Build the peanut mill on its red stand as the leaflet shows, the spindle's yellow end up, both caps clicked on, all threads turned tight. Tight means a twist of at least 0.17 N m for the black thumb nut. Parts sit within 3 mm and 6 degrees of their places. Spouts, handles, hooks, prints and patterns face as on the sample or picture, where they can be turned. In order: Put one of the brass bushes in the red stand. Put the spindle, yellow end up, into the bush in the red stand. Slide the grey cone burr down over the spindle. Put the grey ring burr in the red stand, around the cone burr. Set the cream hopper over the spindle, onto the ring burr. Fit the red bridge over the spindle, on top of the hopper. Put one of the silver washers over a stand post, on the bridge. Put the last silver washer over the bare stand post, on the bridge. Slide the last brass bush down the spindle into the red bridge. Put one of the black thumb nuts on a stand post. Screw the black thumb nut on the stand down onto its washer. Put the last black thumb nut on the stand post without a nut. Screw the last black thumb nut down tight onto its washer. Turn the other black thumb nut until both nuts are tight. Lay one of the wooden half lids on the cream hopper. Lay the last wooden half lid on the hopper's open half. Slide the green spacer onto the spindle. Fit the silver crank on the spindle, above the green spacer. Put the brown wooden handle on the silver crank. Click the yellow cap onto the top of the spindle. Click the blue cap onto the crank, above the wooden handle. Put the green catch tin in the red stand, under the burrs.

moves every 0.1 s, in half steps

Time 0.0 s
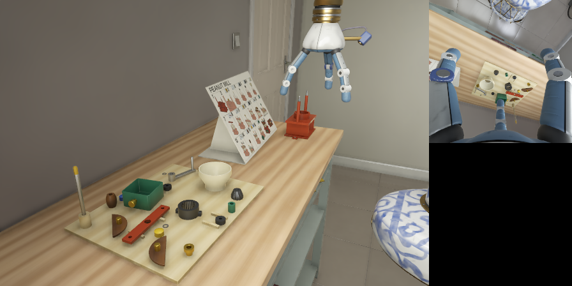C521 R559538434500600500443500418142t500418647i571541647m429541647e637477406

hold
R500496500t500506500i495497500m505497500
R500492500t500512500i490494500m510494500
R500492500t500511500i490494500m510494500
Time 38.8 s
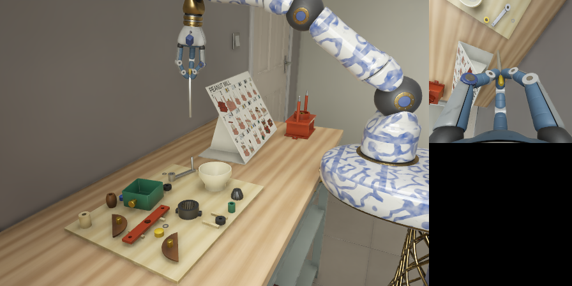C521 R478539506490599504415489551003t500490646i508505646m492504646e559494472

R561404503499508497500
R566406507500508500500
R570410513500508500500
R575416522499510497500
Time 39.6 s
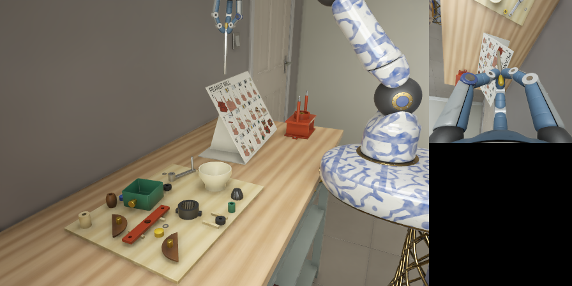C521 R510504515491600505423490563003t500490646i508505646m492504646e576479474

R583466529501508498500
R595468531501508498500
R600474535501508498500
R602478540499508497500
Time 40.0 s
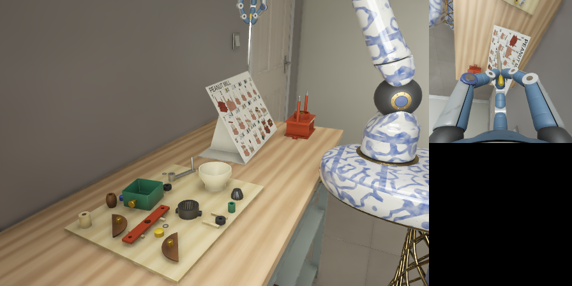C521 R531498522492600506427490567003t500490646i508505646m492504646e591471471

R604482543498508499500
R601488548501508498500
R600494552501508498500
R597500555501508498500
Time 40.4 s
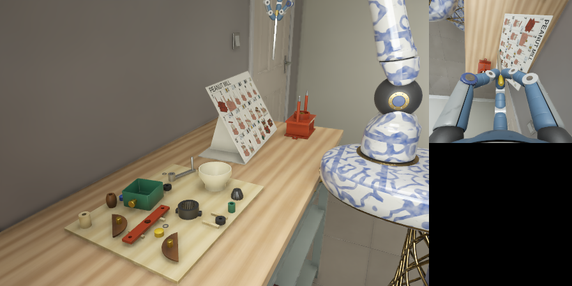C521 R553496533492600506431491572003t500490646i508505646m492504646e602467471

R593506560501508498500
R591514566501508498500
R585520570501508498500
R577528574501508498500
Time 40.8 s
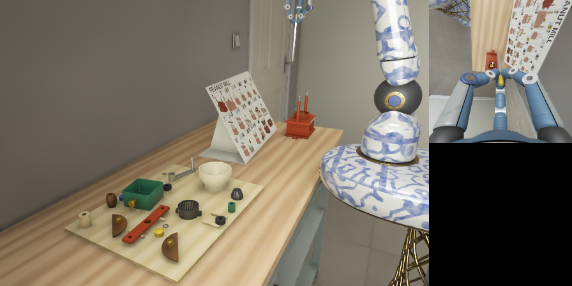C521 R573499548493600506435491576002t500490646i508505646m492504646e606467473

R569534577501508498500
R564542579501508498500
R555552580503508499500
R547560579503510499500e479522550
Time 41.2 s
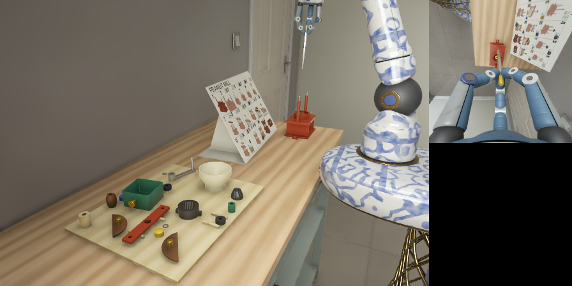C521 R587510566494600506440491580002t500490646i508505646m492504646e604470483

R539568579501510498500
R530578575501508498500
R524584569503508499500
R517592558502508501500
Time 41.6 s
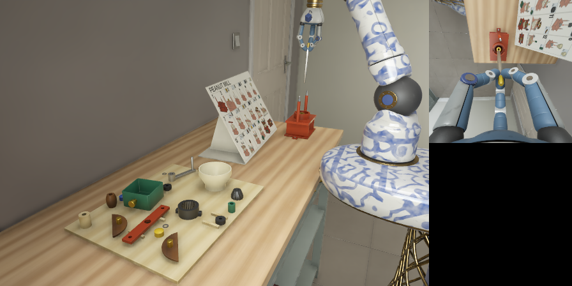C521 R594528582495600506445492583002t500490646i508505646m492504646e600476495

R509600550502508501500
R505600538503508499500
R501600526503508499500
R498584512503506499500
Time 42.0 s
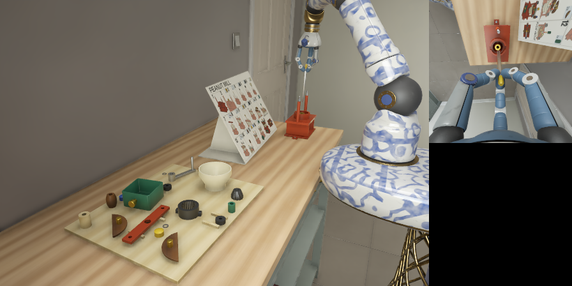C521 R596550589496600507450492586002t500490646i508505646m492504646e598482503

R498568506502504501500
R497546501
R498526499
R498510499
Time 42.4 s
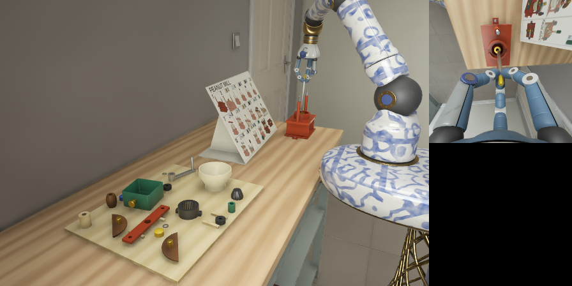C521 R596558589496600507452491587002t500490646i508505646m492504646e597483504

hold
hold
hold
hold
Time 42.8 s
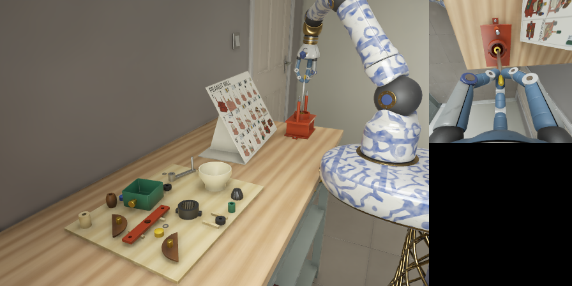C521 R596559589496600508451491587002t500490646i508505646m492504646e597483504

R499502502499502497500t500515491i484489489
R499504502500504496500
R499510502
R500514500
